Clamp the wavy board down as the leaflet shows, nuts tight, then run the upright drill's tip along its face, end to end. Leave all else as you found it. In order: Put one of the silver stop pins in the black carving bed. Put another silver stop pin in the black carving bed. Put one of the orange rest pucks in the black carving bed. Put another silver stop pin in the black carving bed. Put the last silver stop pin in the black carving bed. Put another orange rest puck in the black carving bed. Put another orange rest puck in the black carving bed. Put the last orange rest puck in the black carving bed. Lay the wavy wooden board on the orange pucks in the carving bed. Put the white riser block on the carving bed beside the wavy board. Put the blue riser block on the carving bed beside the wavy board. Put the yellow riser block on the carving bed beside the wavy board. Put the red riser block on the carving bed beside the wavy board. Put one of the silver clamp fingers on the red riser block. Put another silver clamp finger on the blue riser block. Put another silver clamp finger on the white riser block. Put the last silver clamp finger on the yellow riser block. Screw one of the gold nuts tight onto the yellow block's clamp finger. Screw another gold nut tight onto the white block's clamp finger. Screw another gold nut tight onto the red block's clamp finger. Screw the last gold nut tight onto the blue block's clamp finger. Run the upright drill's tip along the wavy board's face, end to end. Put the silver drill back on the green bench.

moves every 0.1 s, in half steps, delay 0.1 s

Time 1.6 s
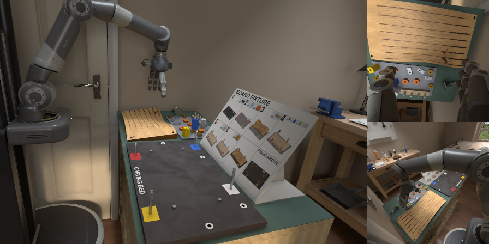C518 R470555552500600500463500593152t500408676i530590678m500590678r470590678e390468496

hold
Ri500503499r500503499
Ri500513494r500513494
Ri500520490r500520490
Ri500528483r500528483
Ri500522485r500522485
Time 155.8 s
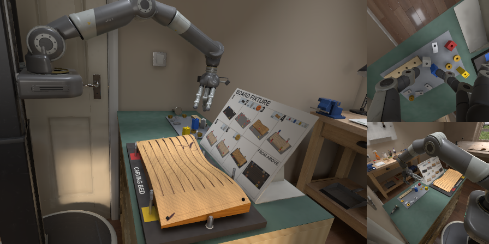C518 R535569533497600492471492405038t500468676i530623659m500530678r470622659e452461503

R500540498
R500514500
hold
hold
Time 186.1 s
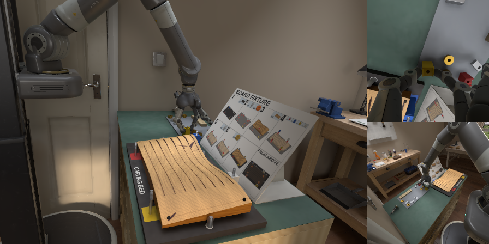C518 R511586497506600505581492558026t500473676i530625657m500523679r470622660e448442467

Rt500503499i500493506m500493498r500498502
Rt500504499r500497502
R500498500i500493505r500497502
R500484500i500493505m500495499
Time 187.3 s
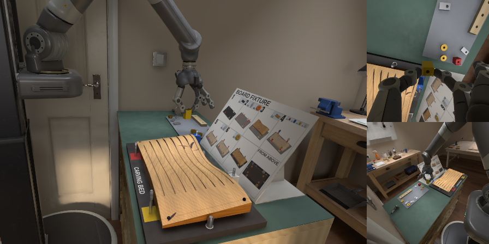C518 R509560488507600504587492549025t500474676i530611667m500522678r470611667e432427463

R478498382500548500500
R476500383500546500500
R476500383498546500500
R476500383498546502500
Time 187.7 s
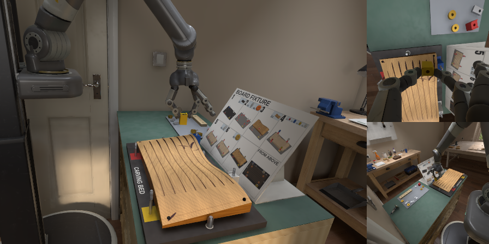C518 R505559465508600502598491519025t500474676i530611667m500522678r470611667e426423456

R476500384500546502500
R476500384500546500500
R476500383498544500500
R478500382498544500500
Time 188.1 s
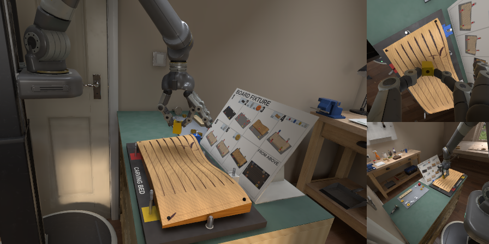C518 R499560436508600499597492479025t500474676i530611667m500522678r470611667e423423450

R478500382498546500500e497508464
R476500383498546500500
R476498383500546500500
R476500384500546500500
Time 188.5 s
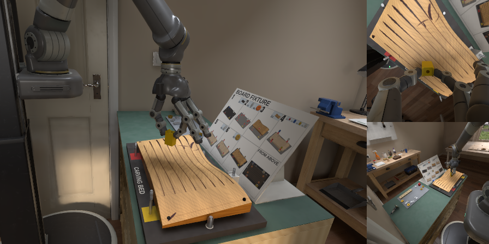C518 R494560410507600496584492447025t500474676i530611667m500522678r470611667e422424443

R476500384498544500500
R478500382498544500500
R478498384498546500500
R477500388500544500500
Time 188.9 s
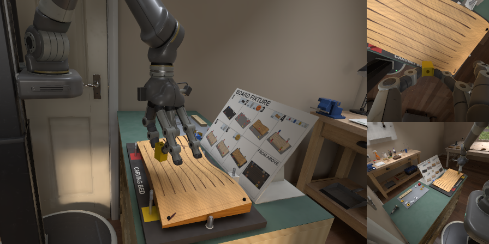C518 R489559384504600494561493421025t500474676i530611667m500522678r470611667e425428435

R479502398500538498500
R485514426498528498500
R491524457498518500500
R496520482498508500500
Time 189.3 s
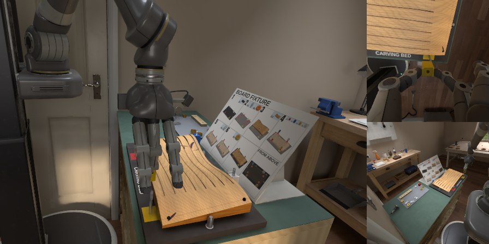C518 R484561362503600494536493407025t500474676i530611667m500522678r470611667e428435426

hold
hold
hold
hold
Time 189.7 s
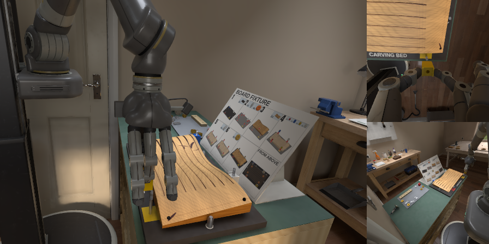C518 R484563360502600493532493406025t500474676i530611667m500522678r470611667e429437425

hold
hold
R511502502
R520506506500502500500
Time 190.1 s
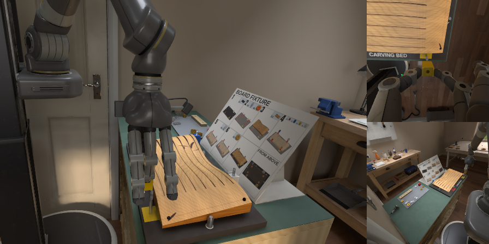C518 R484563360502600493532492406025t500474676i530611667m500522678r470611667e429436425

R518510507
R509512502
R500510500
R498508498
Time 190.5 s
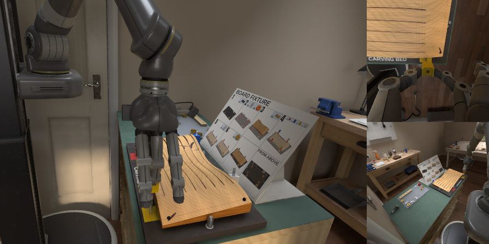C518 R487565361502600493531492405025t500474676i530611667m500522678r470611667e431439425

R498508498
R500510500
R500516500
R500522500
